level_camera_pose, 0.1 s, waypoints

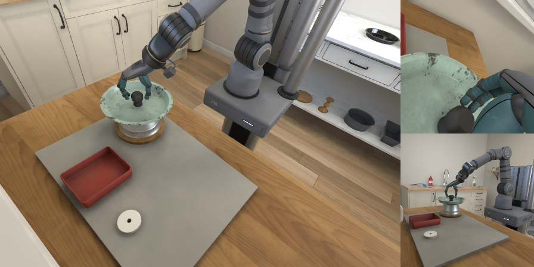R -135 412 513, 1 100 0, -100 1 -5, 42, tips 13 12 104, 18 66 106, 4 66 105. Base. Camera 555, 9 73 68, 99 -12 0
R466603378501600500400501495042t500500500i500500500m500500500 B500500500

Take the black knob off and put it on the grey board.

R466603378500600500410500544042 B501500500
